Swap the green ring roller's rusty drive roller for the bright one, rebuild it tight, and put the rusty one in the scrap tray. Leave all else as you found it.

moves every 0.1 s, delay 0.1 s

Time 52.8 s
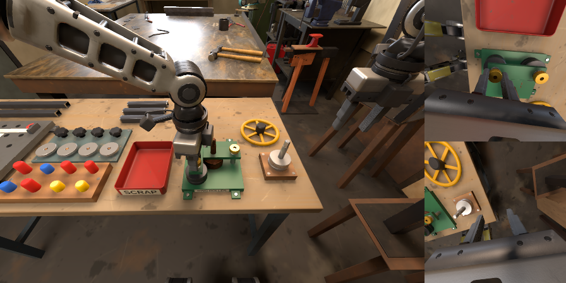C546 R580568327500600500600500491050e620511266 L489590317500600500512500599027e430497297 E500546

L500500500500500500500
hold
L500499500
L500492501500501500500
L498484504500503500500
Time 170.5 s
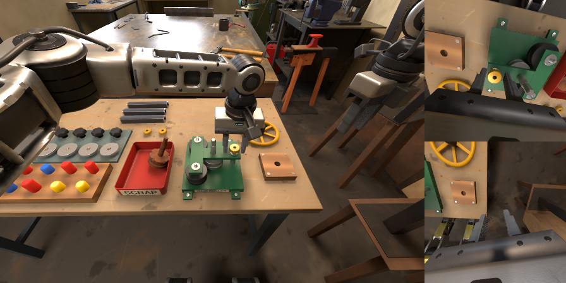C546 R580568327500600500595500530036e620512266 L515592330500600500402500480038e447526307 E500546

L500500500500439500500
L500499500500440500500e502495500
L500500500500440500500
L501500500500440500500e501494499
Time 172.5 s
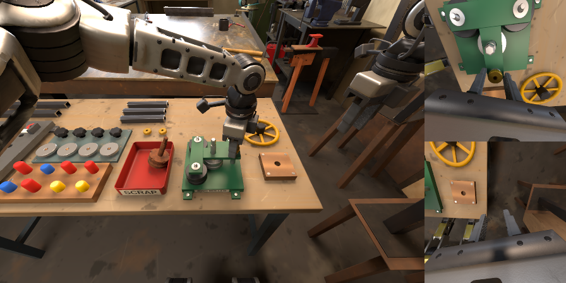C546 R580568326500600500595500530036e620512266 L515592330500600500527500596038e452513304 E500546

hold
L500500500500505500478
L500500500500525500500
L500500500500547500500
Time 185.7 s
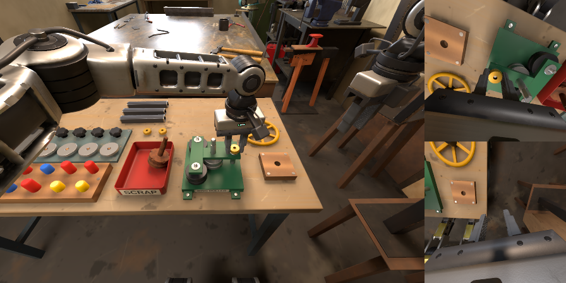C546 R580568327500600500595500530036e620512266 L515593330500600500400500498027e447528307 E500546

L500500500500499500500
hold
hold
hold
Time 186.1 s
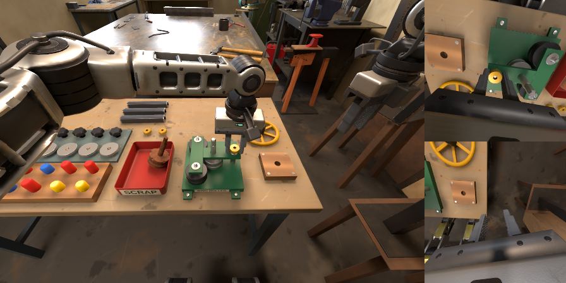C546 R580568327500600500595500530036e620512266 L516593330500600500400500505027e447528307 E500546

hold
L500500500500511500500
L500500500500525500500
L500500500500535500500e501498500
L500500500500535500517
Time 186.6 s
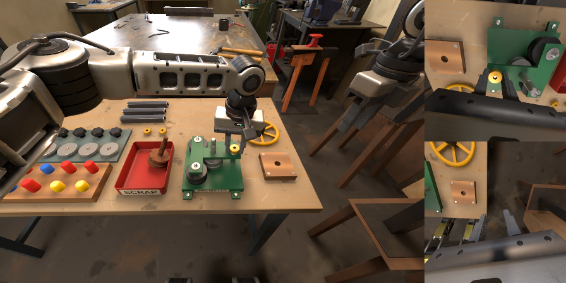C546 R580568327500600500595500530036e620512266 L516593330500600500403500526027e447528307 E500546

L500500499500523500500
hold
hold
hold
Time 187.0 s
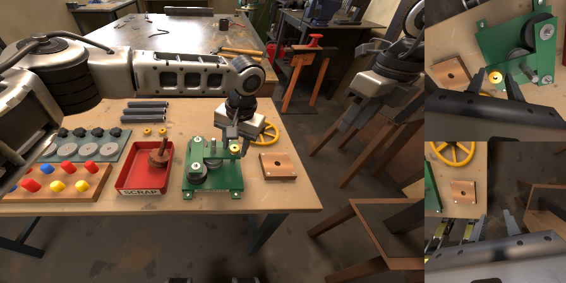C546 R580568327500600500595500530036e620512266 L516593330500600500413500550044e447528307 E500546

hold
L500493500
L499483501
L498470501500496500500
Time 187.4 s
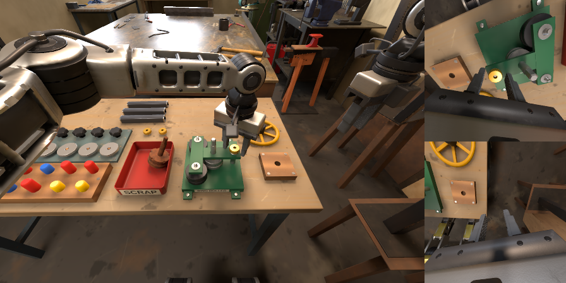C546 R580568327500600500595500530036e620512266 L515590330500600500414500550044e447527307 E500546

L495462503500489500500
L488465508500477500500
L478473514500465500500e484482497
L466484520500457500500e476486497
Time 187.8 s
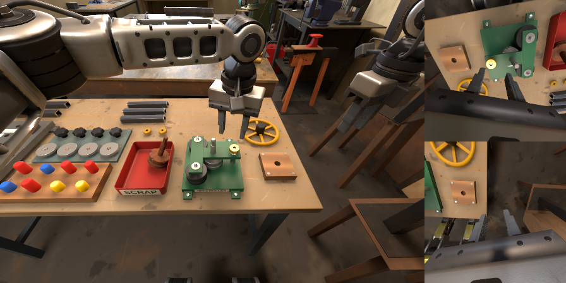C546 R580568327500600500595500530036e620512266 L510575333500600500402500520044e443519306 E500546

L458492525500453500500e472493497
L452498529500452500500e470497496
L449500531500451500500
L448500531500451500500
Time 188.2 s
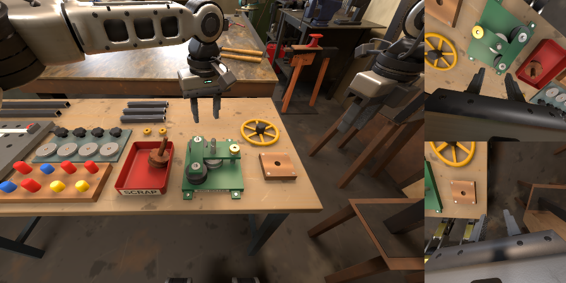C546 R580568326500600500595500530036e620512266 L490573345500600500413500451044e430517304 E500546

L449501531500452500500
L449500531500452500500e483500496
L450501531500451501500e488499496
L454503528500451501500e493501498
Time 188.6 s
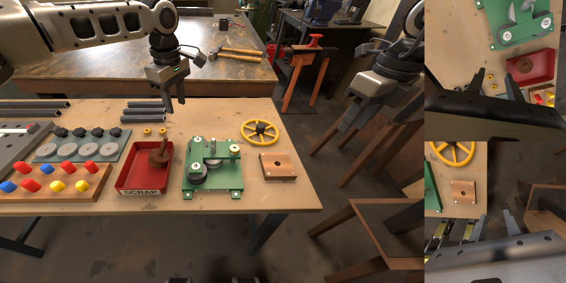C546 R580568327500600500595500530036e620512266 L468574358500600500468500405044e422518302 E500546

L460510524500452500500e495506500
L471519518500452500500e497510500
L480530512500452500500e499514502
L490540506500452501500e501518503
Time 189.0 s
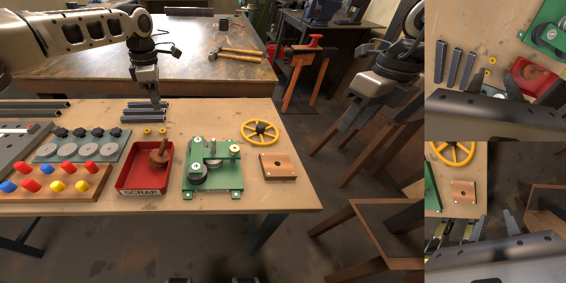C546 R580568326500600500595500530036e620512266 L454581366500600500539500408044e421522302 E500546

L496545503500452501500e502520502
L500538501500453500500e503515502
L501527500500457500500e502512501
L500516500501469500500e500508501
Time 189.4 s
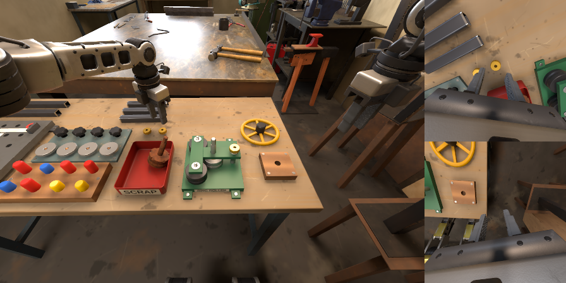C546 R580568327500600500595500530036e620512266 L453597367500600499589500454044e422529303 E500546

L500510500501481500500e499505500
L500504500500490500500e500500499
hold
L500499500
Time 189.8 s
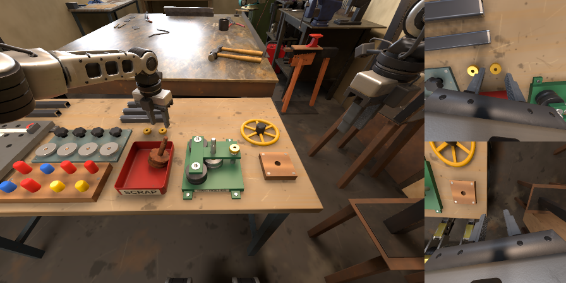C546 R580568326500600500595500530036e620512266 L453600367500600500596500471044e422530303 E500546

hold
L500501500
L500507500
L500514500
L500518500
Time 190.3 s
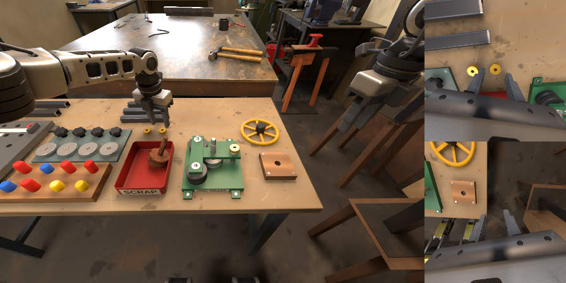C546 R580567327500600500595500530036e620512266 L453602367500600500596500471044e422531304 E500546

L500519500
L501515500
L500509499
L500504500
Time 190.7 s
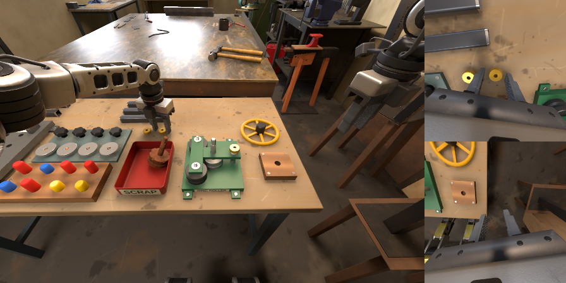C546 R580567327500600500595500530036e620512266 L453609367500600500596500471044e423535304 E500546

L500501500
hold
L500500500500500500472
L500500500
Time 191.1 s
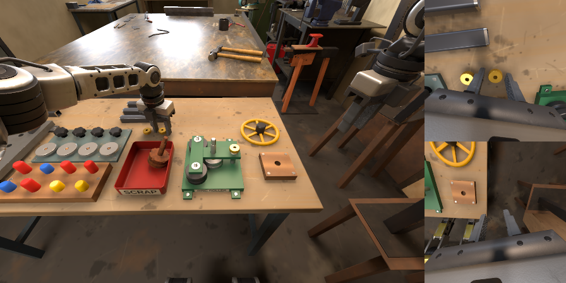C546 R580567327500600500595500530036e620512266 L453609367500600500596500471043e423535304 E500546

hold
hold
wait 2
L500492500
L500481500500498500500
